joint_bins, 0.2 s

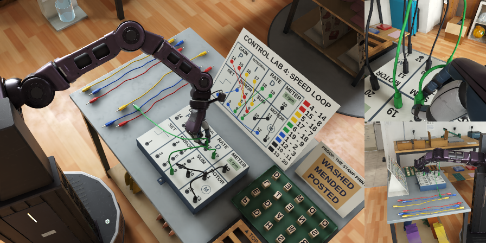R joints -41 109 -97 73 2 56 -27, -176 -602 101, -51 -24 -83, -43 90 0, 2, tips 14 29 104, 14 50 105, 6 38 55, -9 36 48, -18 34 44. Torso joints 581. Base. Camera -690 -292 1170, 49 -21 -85, -39 -92 1

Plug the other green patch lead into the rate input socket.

125 126 133 125 123 131 132 0 128 128 128 128 128 128 128 128 128 128 128 128 128 128 128 128 128 128 128
